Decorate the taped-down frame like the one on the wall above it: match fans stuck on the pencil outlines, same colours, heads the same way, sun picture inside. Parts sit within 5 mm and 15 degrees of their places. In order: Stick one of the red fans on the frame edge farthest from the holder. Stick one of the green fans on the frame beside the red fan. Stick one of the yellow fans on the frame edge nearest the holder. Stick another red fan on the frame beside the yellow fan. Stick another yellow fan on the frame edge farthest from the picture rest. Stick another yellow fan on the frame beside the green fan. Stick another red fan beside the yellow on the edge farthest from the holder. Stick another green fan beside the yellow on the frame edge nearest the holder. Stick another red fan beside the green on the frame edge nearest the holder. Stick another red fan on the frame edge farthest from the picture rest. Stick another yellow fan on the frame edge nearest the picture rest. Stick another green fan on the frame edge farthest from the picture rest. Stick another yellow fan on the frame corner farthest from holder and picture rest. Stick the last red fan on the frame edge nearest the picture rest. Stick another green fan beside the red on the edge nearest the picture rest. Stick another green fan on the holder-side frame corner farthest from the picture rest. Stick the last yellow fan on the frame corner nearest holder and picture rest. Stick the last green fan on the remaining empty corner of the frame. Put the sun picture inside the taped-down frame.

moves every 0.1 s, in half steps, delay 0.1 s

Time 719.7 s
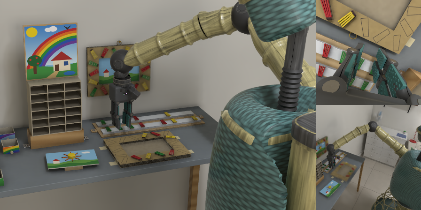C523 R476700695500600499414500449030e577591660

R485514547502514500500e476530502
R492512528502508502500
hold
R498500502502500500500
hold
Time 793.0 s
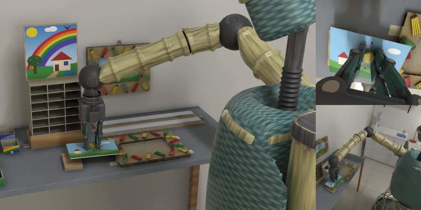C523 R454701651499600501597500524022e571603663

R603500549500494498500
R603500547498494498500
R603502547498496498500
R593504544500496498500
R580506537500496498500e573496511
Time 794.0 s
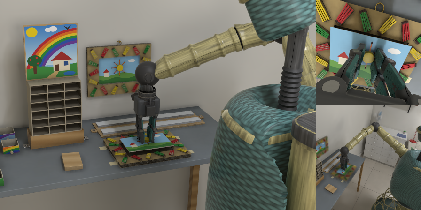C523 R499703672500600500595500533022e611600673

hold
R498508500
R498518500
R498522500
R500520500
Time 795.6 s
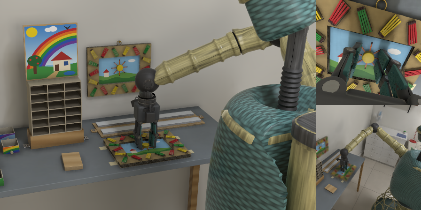C523 R499709673500600500595500533039e610604674

R498476500
R498456498500500500540
R500450494500500500540
R505450490500500500540
R505426484500500500538
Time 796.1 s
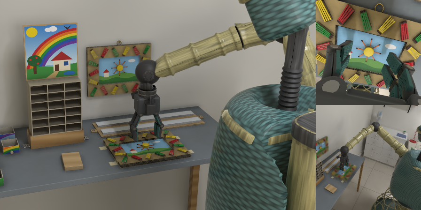C523 R499702672500600500595500533074e611600673

R508400476
R508386472
R508384474
R510386477
R510390475
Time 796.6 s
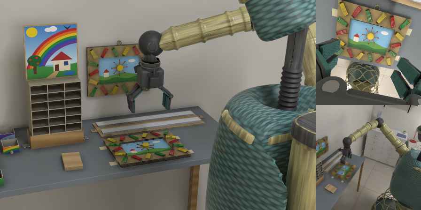C523 R501675667500600501595500533112e618587668

R508398474e516452473
R505412480
R503438486
R501464492
R500484498
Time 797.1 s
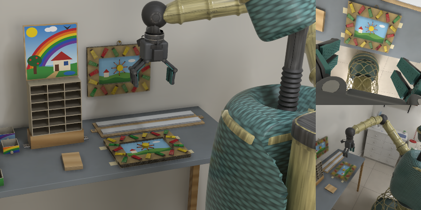C523 R503649661500600500595500532112e623576662

hold
hold
hold
hold
hold
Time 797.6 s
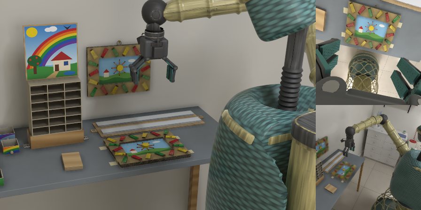C523 R503648661500600500595500532112e623575661

hold
hold
hold
hold
hold
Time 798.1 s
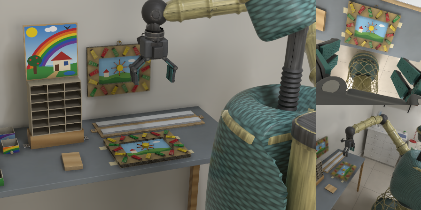C523 R503648661500600500595500532112e623575661

done
